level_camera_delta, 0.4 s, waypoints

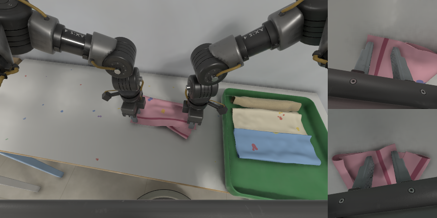R 112 550 323, 0 100 0, -17 0 -99, 32. L -114 551 352, 0 100 0, 17 0 99, 32. Base. Head 0 55. Camera 564, 0 82 57, 100 0 0

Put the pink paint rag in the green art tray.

R500502500499500500495 L500503500500500500495 B500500500
